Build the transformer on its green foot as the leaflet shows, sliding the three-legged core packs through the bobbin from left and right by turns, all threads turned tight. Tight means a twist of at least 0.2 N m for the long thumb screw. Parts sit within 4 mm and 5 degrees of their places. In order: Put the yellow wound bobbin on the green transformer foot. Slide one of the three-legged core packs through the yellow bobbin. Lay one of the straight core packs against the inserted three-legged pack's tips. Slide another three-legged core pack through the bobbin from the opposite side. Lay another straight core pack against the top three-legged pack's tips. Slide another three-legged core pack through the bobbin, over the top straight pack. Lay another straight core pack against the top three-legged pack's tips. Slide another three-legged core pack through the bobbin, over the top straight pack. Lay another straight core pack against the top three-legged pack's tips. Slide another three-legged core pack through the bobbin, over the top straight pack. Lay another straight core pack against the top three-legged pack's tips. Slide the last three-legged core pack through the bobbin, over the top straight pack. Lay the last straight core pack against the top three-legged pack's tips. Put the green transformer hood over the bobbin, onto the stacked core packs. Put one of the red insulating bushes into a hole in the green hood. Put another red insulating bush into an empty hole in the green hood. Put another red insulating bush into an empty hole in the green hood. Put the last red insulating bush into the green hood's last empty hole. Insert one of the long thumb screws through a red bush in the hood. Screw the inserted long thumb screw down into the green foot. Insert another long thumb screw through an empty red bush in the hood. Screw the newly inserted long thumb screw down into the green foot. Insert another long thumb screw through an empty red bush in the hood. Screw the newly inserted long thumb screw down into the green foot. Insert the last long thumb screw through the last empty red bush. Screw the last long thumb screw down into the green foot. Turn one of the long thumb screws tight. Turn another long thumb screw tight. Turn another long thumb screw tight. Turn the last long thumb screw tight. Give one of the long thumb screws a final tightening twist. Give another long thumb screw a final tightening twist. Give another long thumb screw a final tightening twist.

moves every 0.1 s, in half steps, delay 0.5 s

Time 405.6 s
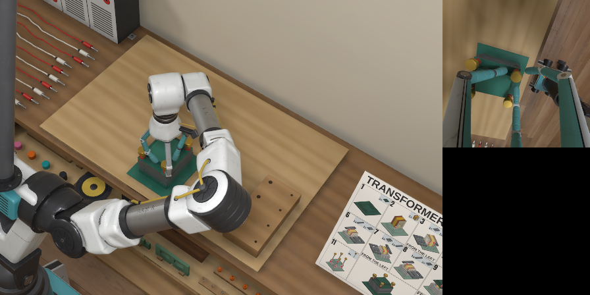C554 R484855495500600500438500422044t500472699i524514699m476514699e513768413

R497498499500360500500
R497498499500360500500e520536504
R498498501500360500500
R498500501500360500500
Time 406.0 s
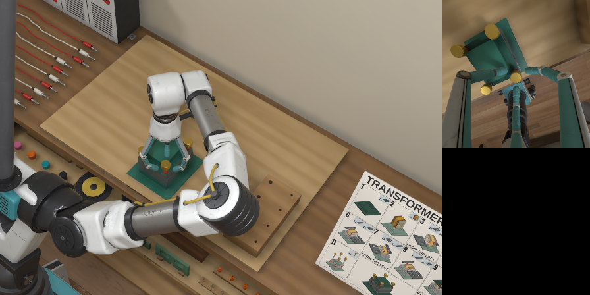C554 R484856496500600500518500402044t500472699i524514699m476514699e517774414

R498498501500374500500e518532502
R496498499500396500500
R496498499500432500500t500505500i495497500m505498500
R497498499500464500500t500511500i490494500m509495500
